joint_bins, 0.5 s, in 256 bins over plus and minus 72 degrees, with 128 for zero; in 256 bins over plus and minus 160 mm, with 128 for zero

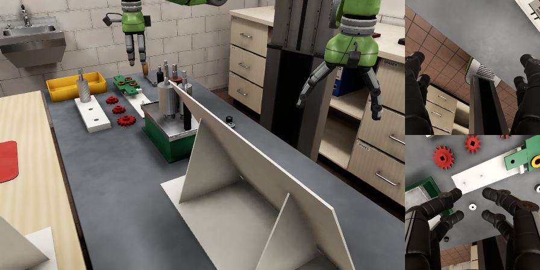R joints 14 -18 88 40 126 139 -117, 487 -303 1038, 0 -1 -100, -65 -76 1, 27, tips 18 -22 147, 18 21 146, -18 22 146, -18 -21 146. L joints 20 -19 81 55 109 160 -162, 456 336 1060, 0 0 -100, 32 -95 0, 126, tips 18 74 147, 18 -74 147, -18 -74 147, -18 74 147. Torso joints 826. Base. Camera 1089 503 1345, -64 -56 -52, -65 76 -1

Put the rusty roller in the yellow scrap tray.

103 129 137 129 108 153 76 56 128 128 128 128 128 128 128 128 128 128 128 128 128 128 127 129 129 127 129 255 128 128 128 128 128 128 128 128 128 128 128 128 130 128 128 128
